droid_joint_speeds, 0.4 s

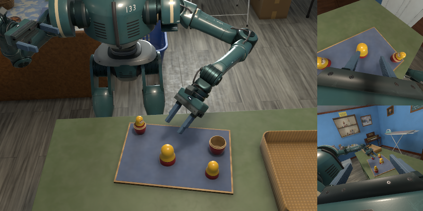R joints -9 46 53 141 -50 70 -24, 281 -230 1141, 41 91 -7, 91 -41 -2, 110. L joints 48 64 -50 111 -90 51 -21, 495 199 909, 41 -61 -68, -83 -56 0, 57. Torso joints 338. Base. Camera 1231 128 1703, -73 2 -69, 5 100 -2

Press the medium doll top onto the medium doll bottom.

[0.00, 0.00, 0.00, 0.00, 0.00, 0.00, 0.00, 0.00, 0.09, -0.17, 0.09, -0.83, 0.33, 0.19, -0.67, 0.48, 0.000, 0.000, 0.000, 0.000]
